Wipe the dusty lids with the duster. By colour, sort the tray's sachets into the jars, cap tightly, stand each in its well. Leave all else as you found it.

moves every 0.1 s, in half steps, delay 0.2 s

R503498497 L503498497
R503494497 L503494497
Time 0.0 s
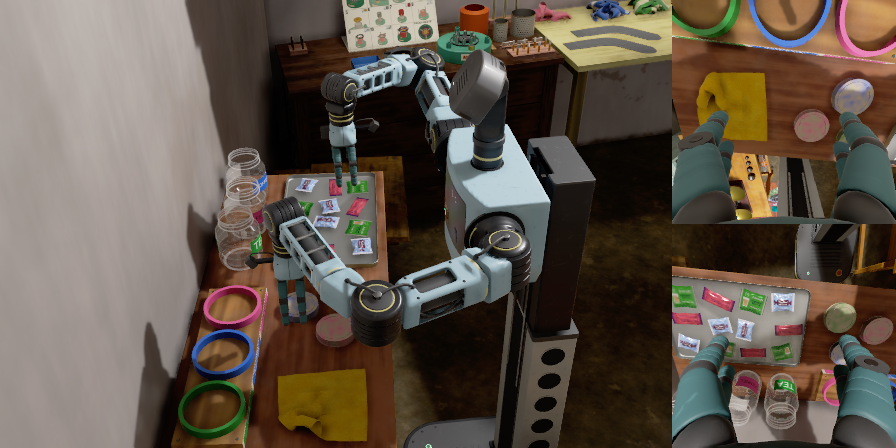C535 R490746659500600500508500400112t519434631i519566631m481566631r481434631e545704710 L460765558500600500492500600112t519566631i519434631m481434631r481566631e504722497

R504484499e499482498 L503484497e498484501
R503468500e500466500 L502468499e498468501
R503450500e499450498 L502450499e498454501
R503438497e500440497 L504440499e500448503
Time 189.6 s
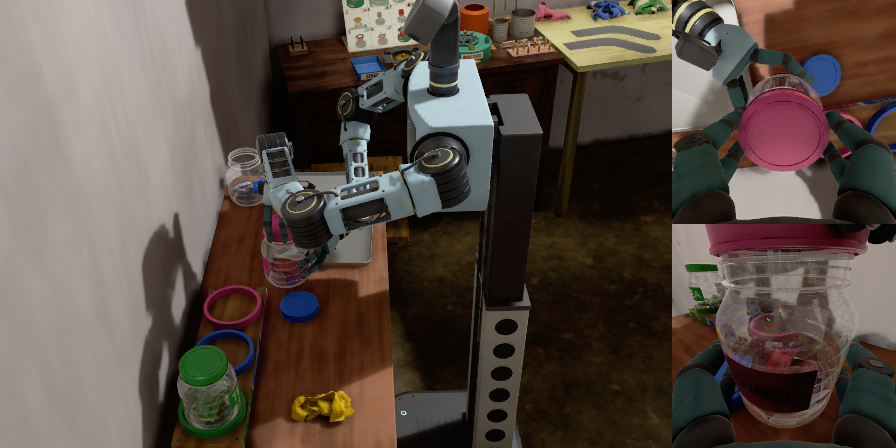C535 R453791627418518446445500583109t519440631i519565630m481562631r481441632e501731714 L450765625500600500480500402083t519549631i519450631m481449631r481550632e474708552

hold
hold
Rt500536502i500449502m500443498r500551498 L503502500500542500500t499466496i501550489m501551489r501450490
Rt500538501i500445501m500439496r500555496 L503502500500586500500t499464495i501554487m501554487r501447488
Rt500539501i500444500r500556496 L503502500500618500500t499463495i501554487m501555487r501446488
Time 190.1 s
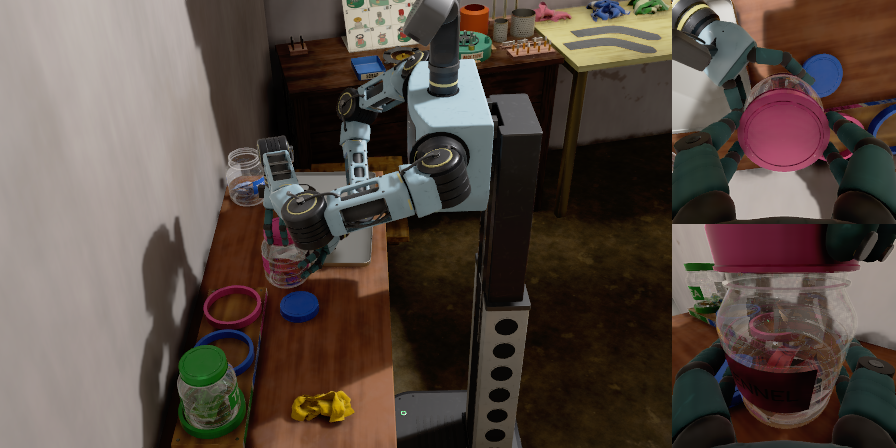C535 R454792627418518446445500583109t519440631i519565630m481563631r481441632e501731714 L450767625500600500480500402083t519550631i519450631m481450631r481550632e474709552

Ri500444500m500439496 L504502499500630500500i501554487m501555487r501446488
L504502499500632500500
L504502499500634500500
L503502497502634499500i501555486m501555486r501447487
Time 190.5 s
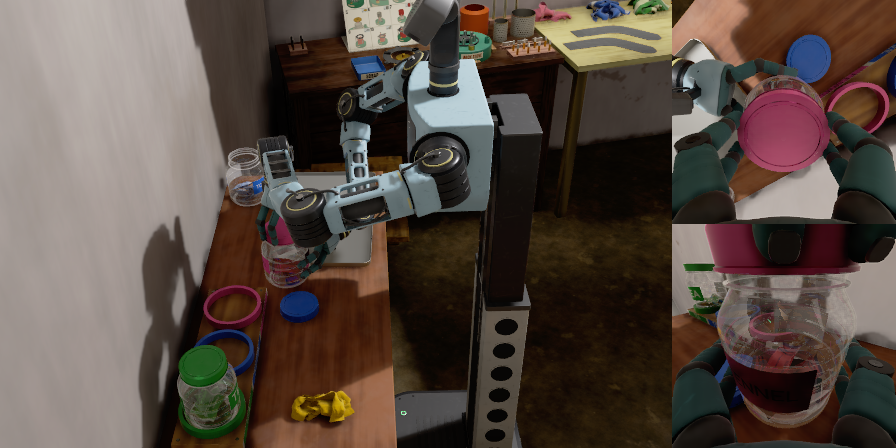C535 R454792627418518446445500584107t519441631i519564631m481562632r481442632e501731714 L450767625500600500430500429083t519549631i519450631m481450631r481549632e473708553

L504502499502634499500
L504502499502634499500
L504502499500634500500
L504502499500634500500
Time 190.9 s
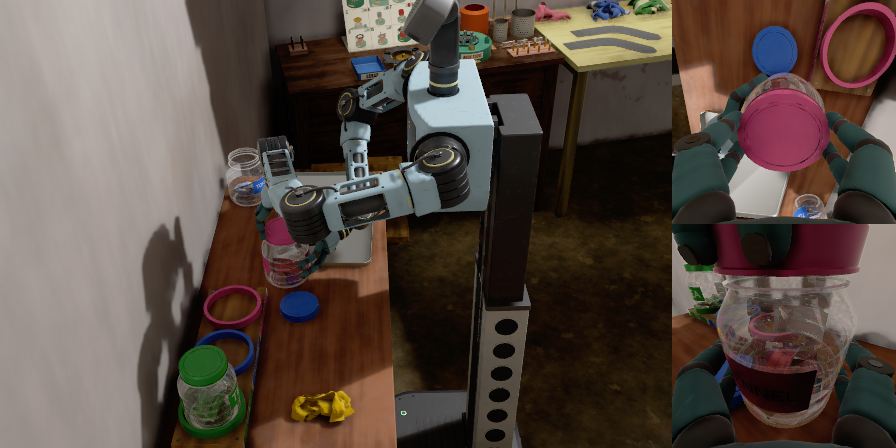C535 R454792627418518446445500584107t519441631i519564631m481561632r481442632e501731714 L450767625500600500400500499083t519549631i519450631m481450631r481549632e473706552

L504502499500632500500i501555486m501555486r501447487
L504502499502632499500i501555486m501555486r501447487
L503502497502634499500i501555486m501555486r501447487
L503502497500634500500i501555486m501555486r501447487
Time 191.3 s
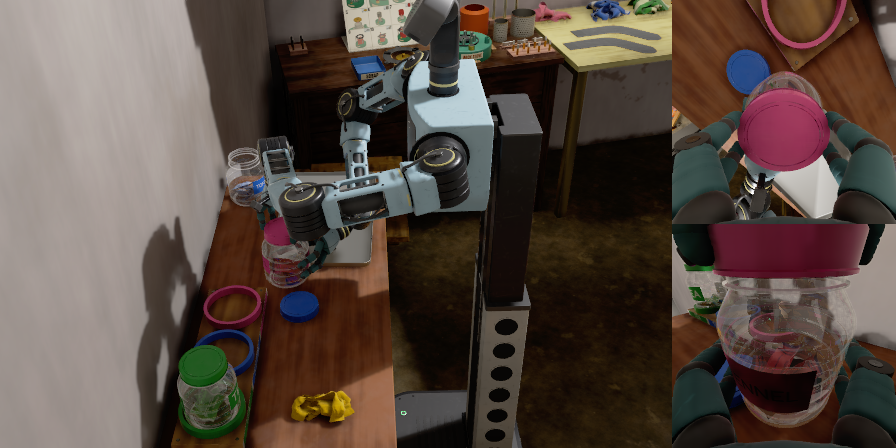C535 R454791627418518446445500584107t518441631i519564631m481561632r481442632e501731714 L450767625500600500436500577083t519549631i519450631m481450631r481549632e473703552

L503502497500634500500i501555486m501555486r501447487
L504502499500634500500i501555486m501555486r501447487
L504502499502634499500i501555486m501555486r501447487
L504502499502632499500i501555486m501555486r501447487
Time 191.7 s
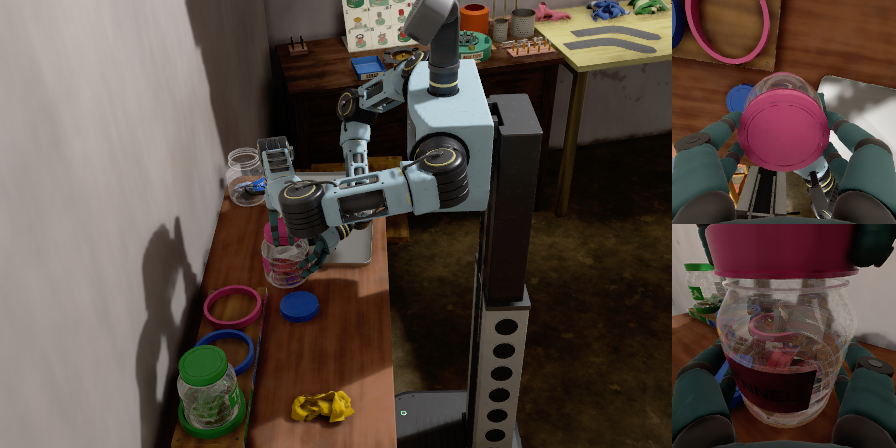C535 R454791627418518446445499584107t518441631i519564631m481561632r481442632e501731714 L450767625500600500499500600083t519549631i519450631m481450631r481549632e472702553

L503502497502632499500i501555486m501555486r501447487
L503502497500634500500i501555486m501555486r501447487
L503502497500634500500i501555486m501555486r501447487
L504502499500634500500i501555486m501555486r501447487
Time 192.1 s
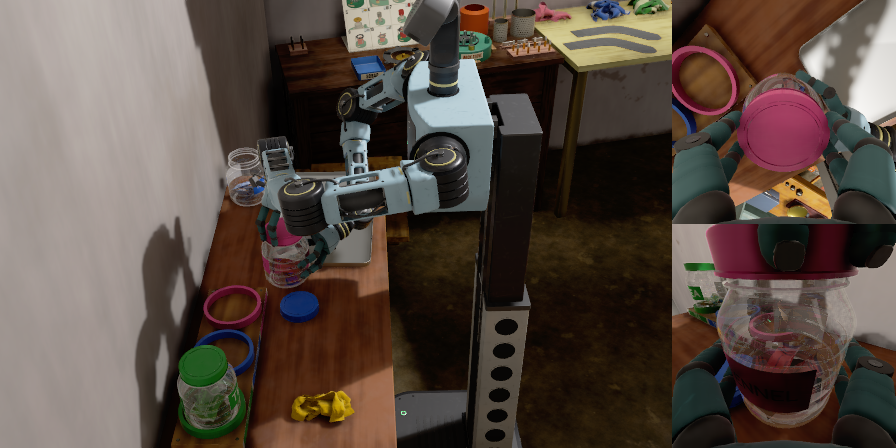C535 R454791627418518446445499584107t518441631i519563631m481561632r481442632e501731714 L450767625500600500576500565083t519549631i519450631m481450631r481549632e472701553

L504502499502634499500i501555486m501555486r501447487
L504502499502634499500i501555486m501555486r501447487
L503502497499628498500i501555486m501555486r501447487
L503502497499594498500i501555486m501555486r501446487
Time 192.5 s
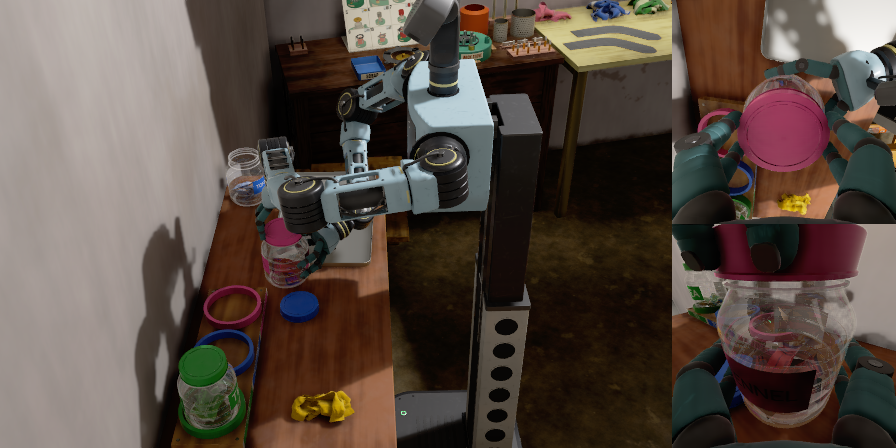C535 R453792627417518447446499584107t518441631i519564631m481561632r481442632e501731714 L450767625499600500600501502083t519549631i519450631m481450631r481549632e472700553

L506502498499558498500i501556486m501555487r501446487
Li502557486m502555487r502446487
Li502557486m502555487r502446487
Li502557486m502555487r502447487
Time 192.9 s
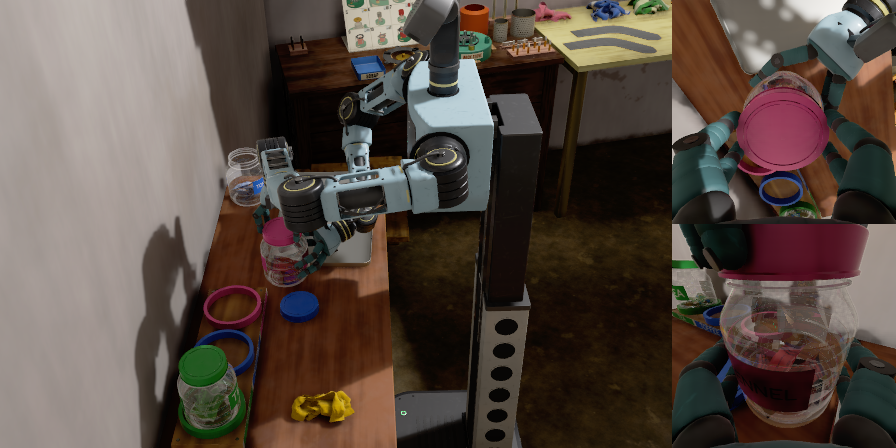C535 R453792628413519455454498589106t519443632i519565630m481563631r481444633e502734712 L450767626500600500590500457082t522547631i519449631m481450631r481549632e472700553

Li502557486m502555487r502447487
Rt500518502i500471505m500468504r500527502 Li502557486m502555487r502447487
Rt500501500i500501500m500501500r500501500 Li502557486m502555487r502446487
Rt500498500i500502500m500502500r500498500 Li502557486m502555487r502447487
Rt500496500i500503500m500503500r500496500 Li502557486m502555487r502447487
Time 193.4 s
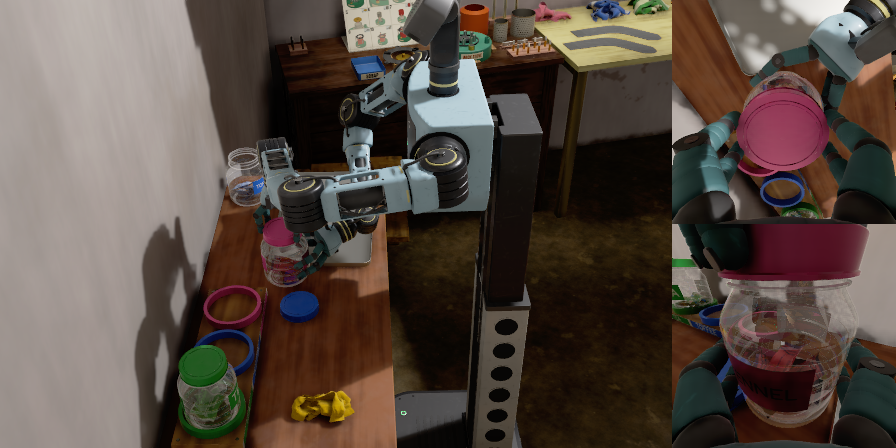C535 R454792628412519457456498590106t519443632i519566630m481564631r481444633e502734711 L450768626500600501590501457082t521547631i519449631m481450631r481549632e472700553

Rt500488497i500506497m500507497r500488496 Li502557486m503555487r503447487
Rt500477488i500515490m500516490r500476487 Li503556486m503555487r503447487
Rt500477487m500515490r500476486 L503498497i503556486m503555487r503447487
Rt500488492i500507495m500508494r500487491 L503498497500508500500i503556486m503555487r503447487
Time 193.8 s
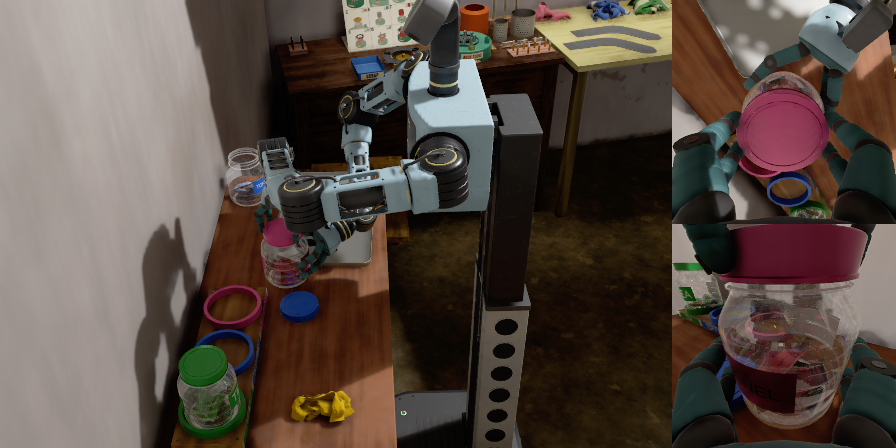C535 R454791627415518450449499586112t519436631i519572628m481570629r481438632e502732713 L450768626500600500586500449082t519548631i519450631m481449631r481549632e472700553

Rt500498498i500500499r500497497 Li503556486m503555487r503447487
Rt500503501 Li503556486m503555487r503447487
Ri500498501m500499501 Li503556486m503555487r503447487
Li503556486m503555487r503447487
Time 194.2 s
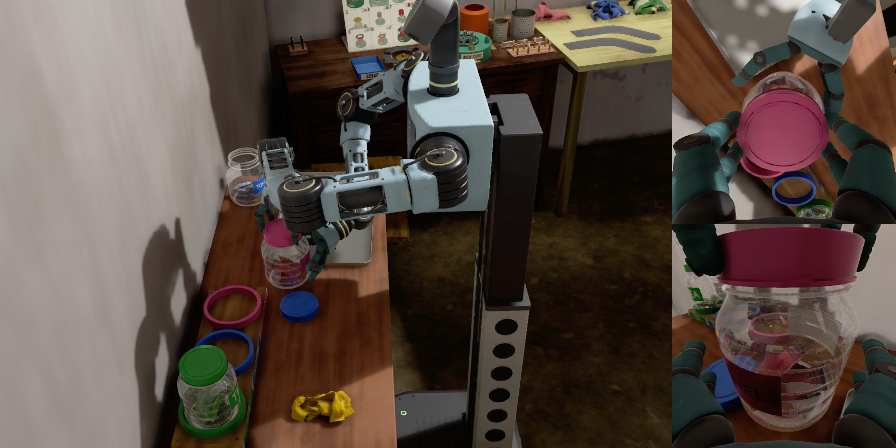C535 R453791627418517446445499584112t519418621i519582621m481582621r481419621e501731714 L450768625500600500583500445082t519548631i519450631m481449631r481549632e472700553

R508498503 L500494497i503556486m503555487r503447487
R520498512 L495490494i503556486m503555487r503447487
R542496527 L488482489500498500500i503556486m503555487r503448487
R560496549500502500500 L477476483500496500500i503556486m503555487r503448487
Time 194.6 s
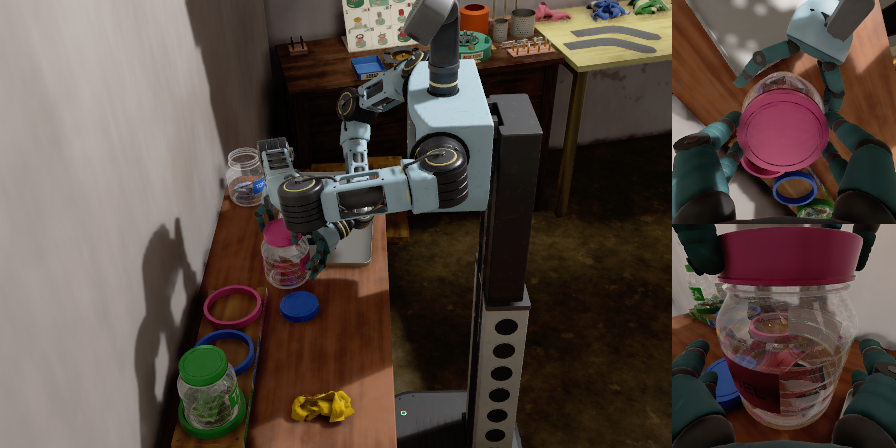C535 R454791627418518446445500583112t519419621i519581621m481581622r481419622e501731714 L450767625500600500583500444082t519548631i519450631m481449631r481549632e472700553

R560494570498508501500 L473472478500486500500i503556486m503555487r503448487
R540494590498516501500 L471476475500470500500i503556486m503555487r503447487
R513494605498522501500e550480552 L472482477500452500500i503556486m503555487r503448487
R488496615500528500500e550476549 L474488475498438501500i503556486m503555487r503448487
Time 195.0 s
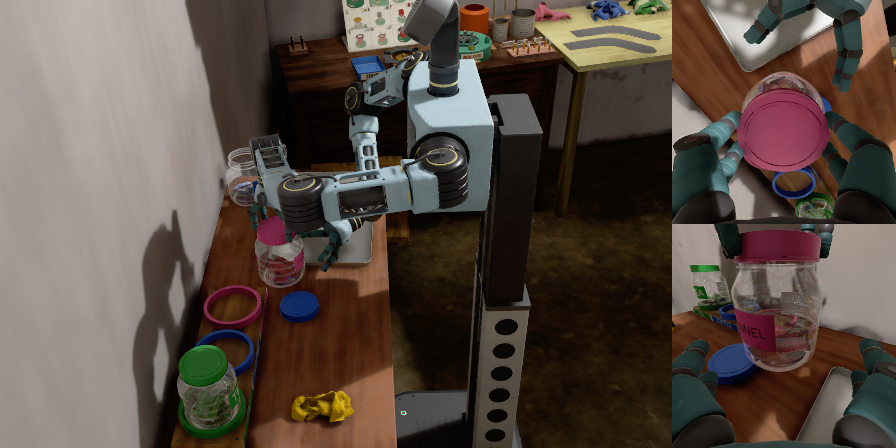C535 R463790637416518448447500585112t519419621i519581621m481581622r481419622e506729720 L446764622500600500586500448082t519548631i519450631m481449631r481549632e472698551

R474498620500532500500e544474542 L474494475498428501500i503556486m503555487r503448487
R469498624500534500500e536472535 L475496474500424500500i503556486m503555487r503448487
R468498622500534500500e530474529 L476498475500422500500i503556486m503555487r503448487
R468496622501536502500e525474526 L475496474501422502500i503556486m503555487r503448487
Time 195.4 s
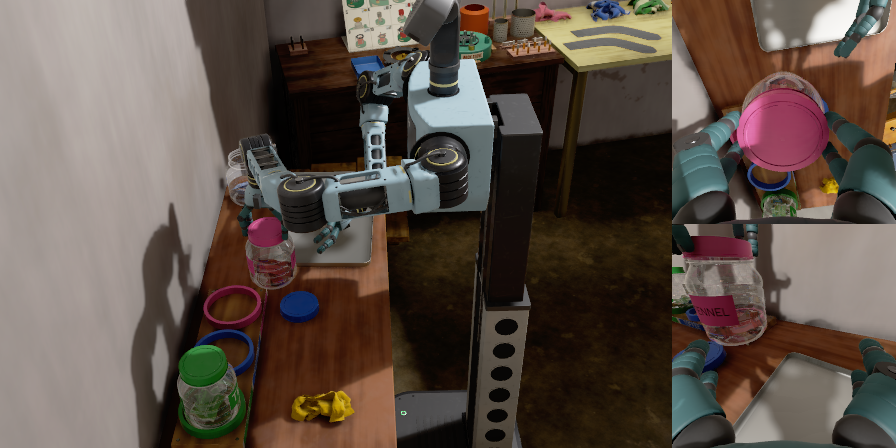C535 R460790657409518462461500592112t519419621i519581621m481581622r481419622e515725729 L441762619500600500599500483082t519548631i519450631m481449631r481549632e472697549

R468496622501536502500 L475496474500422503500i503556486m503555487r503448487
R468496622501534502500 L476496475498424501500i503556486m503555487r503448487
R468496622500534500500 L478496474500424500500i503556486m503555487r503448487
R466496624500534500500 L478496474500424500500i503556486m503555487r503448487
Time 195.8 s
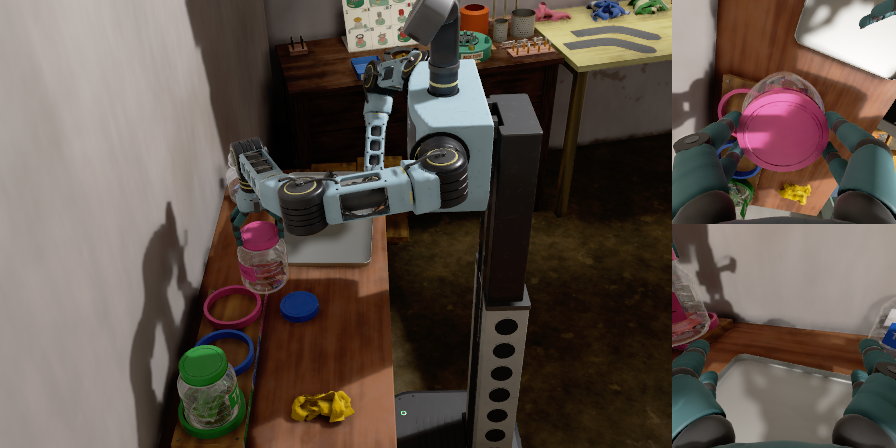C535 R454790679403518481481500598112t519419621i519581621m481581622r481419622e520720734 L436762614500600500596500530082t519548631i519450631m481449631r481549632e473697547

R468496622501536502500 L476498475501422502500i503556486m503555487r503448487
R468496622501536502500 L475498474501422502500i503556486m503555487r503448487
R468496620500534500500 L475496474500422500500i503556486m503555487r503448487
R468496617500534500500e498488504 L476496475500422500500i503556486m503555487r503448487
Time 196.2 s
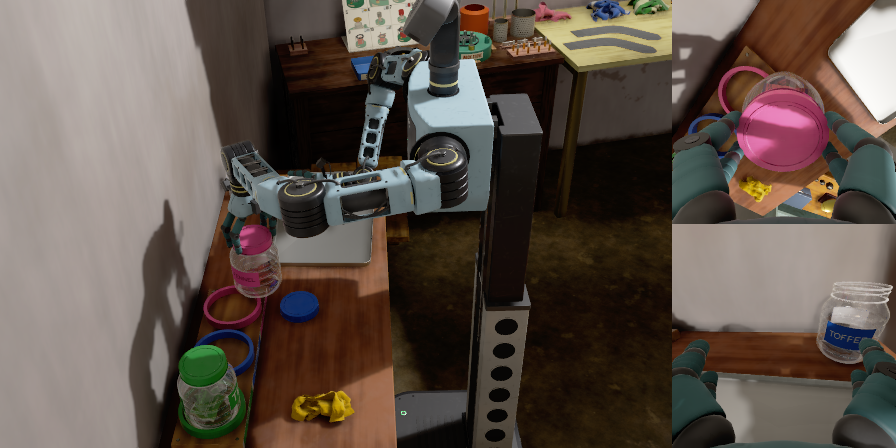C535 R448790701402517501501500600112t519419621i519581621m481581622r481419622e523717737 L432761611500600500572500569082t519548631i519450631m481449631r481549632e473698546

R472496603500530500500 L478496474500424500500i503556486m503555487r503448487
R480498578500524500500 L478498474498424501500i503556486m503555487r503448487
R488498550 L478496474498422501500i503556486m503555487r503448487
R495498522500508500500 L476496475500422500500i503556486m503555487r503448487
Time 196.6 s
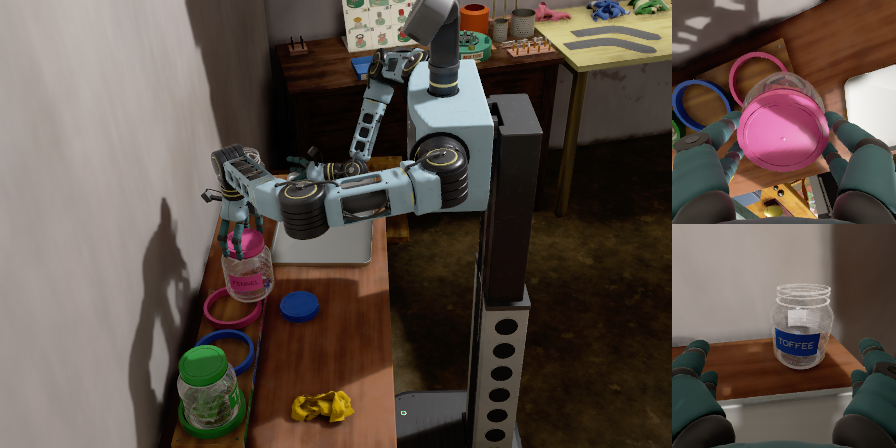C535 R442789721403517519519500598112t519419621i519581621m481581622r481419622e524714738 L428761607500600500533500594082t519548631i519450631m481449631r481549632e473698545

L476496475500422500500i503556486m503555487r503448487
L477496473500422500500i503556486m503555487r503448487
L478496474498424501500i503556486m503555487r503448487
L476496475500424503500i503556486m503555487r503448487
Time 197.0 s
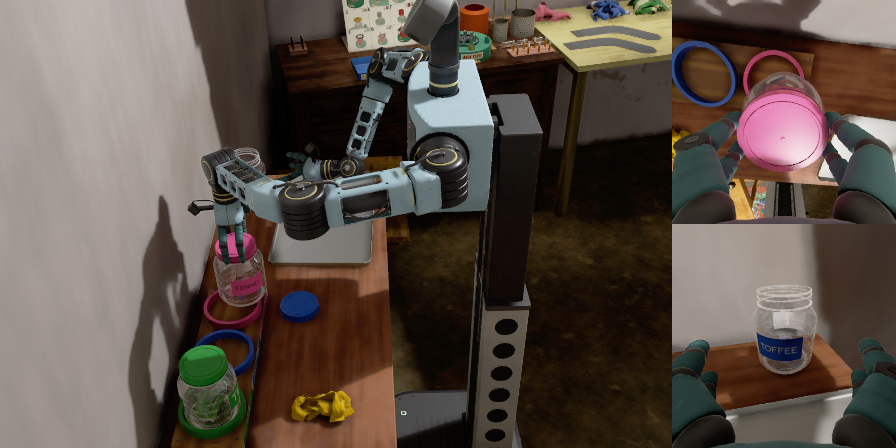C535 R441789726404517524524501597112t519419621i519581621m481581622r481419622e524714738 L423761603501600500487500599082t519548631i519450631m481449631r481549632e473698545

L478500477500428503500i503556486m503555487r503448487
L482508479500436500500i503556486m503555487r503448487
L487518482500452500500i503556486m503555487r504448487
L492528488500470500500i503556486m503555487r504448487
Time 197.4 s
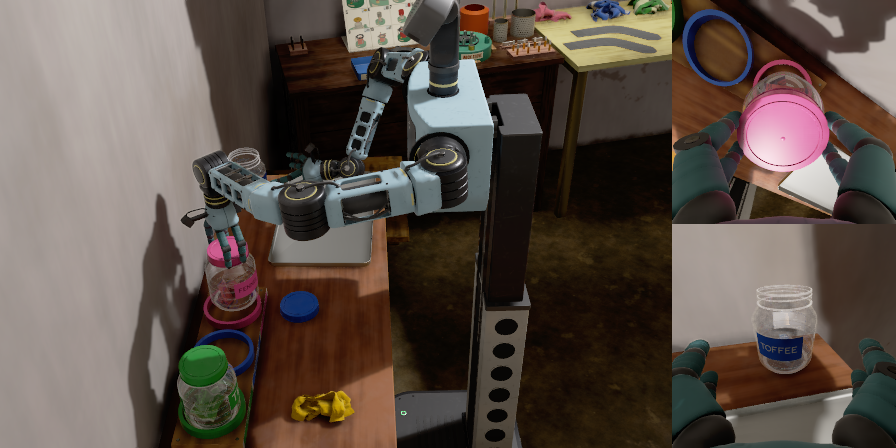C535 R441789726404517524524501597112t519419621i519581621m481581622r481419622e524714738 L419761599500600500445500584082t519548631i519450631m481449631r481549632e473698544

L498534494i503556486m503555487r504448487
L500536497i503556486m504555487r504448487
L503530497i503556486m504555487r504448487
L503524497i504556486m504555487r504448487
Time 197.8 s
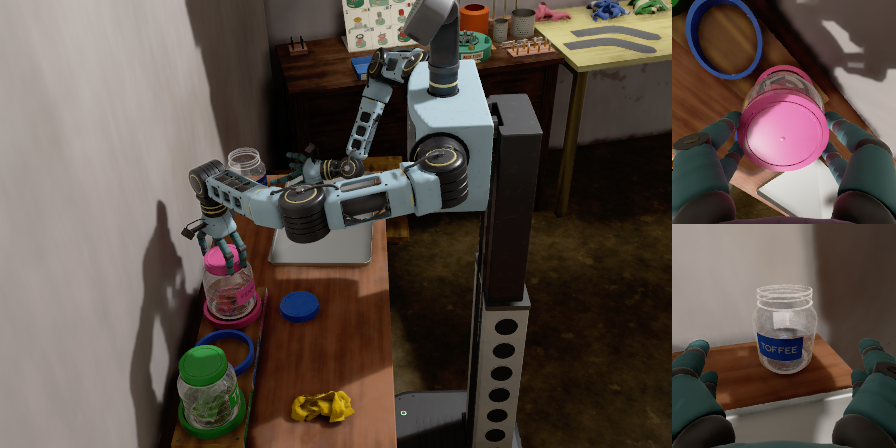C535 R441789726404518524524501597112t519419621i519581621m481581622r481419622e524714738 L417766597500600500431500573082t519548631i519450631m481449631r481549632e473700545

L503514497i504556486m504555487r504448487
L503506497i504556486m504555487r504448487
Li504556486m504555487r504448487
Li504556486m504555487r504448487
